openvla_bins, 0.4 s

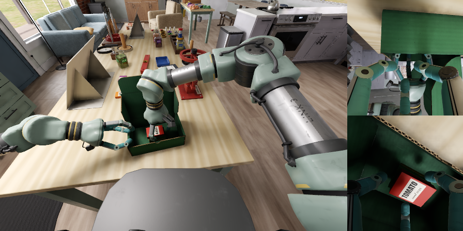R -68 64 572, -1 68 73, -97 17 -17, 77, tips 0 -45 147, 41 24 146, -41 24 146. L -173 69 490, 81 13 57, -53 -24 81, 36, tips 0 27 147, 22 -13 147, -22 -13 146. Base. Head 0 47. Camera 1297, 0 -68 -73

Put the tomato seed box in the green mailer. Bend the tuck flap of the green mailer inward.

128 121 121 128 128 128 139 128 128 128 128 127 128 128 127 128 128 128 128 128 128 128 65 128 128 128 128 128 128 128 128 128 128 128 128 128 128
